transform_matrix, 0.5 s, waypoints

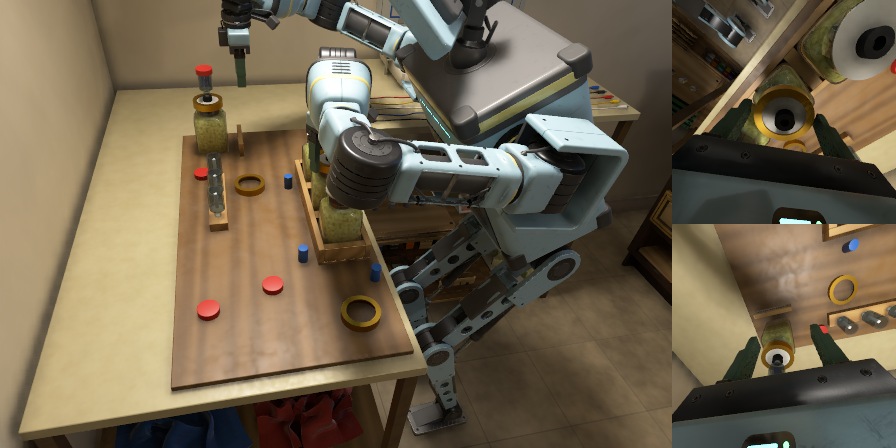R 546 -343 234, 1 0 -100, 1 100 0, 70. L 377 -47 163, 1 0 -100, 86 52 1, 86. Base. Camera 595 833 735, -20 -74 -64, -97 22 5
right matrix: -1.000 0.009 0.005 0.546 0.009 1.000 0.004 -0.343 -0.005 0.004 -1.000 0.234; gripper: 0.070
left matrix: -0.515 0.857 0.006 0.377 0.857 0.515 0.004 -0.047 0.000 0.007 -1.000 0.163; gripper: 0.086
base: 0.000 0.000 0.000

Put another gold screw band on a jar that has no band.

left matrix: -0.556 0.831 0.006 0.377 0.831 0.556 0.004 -0.038 0.000 0.007 -1.000 0.188
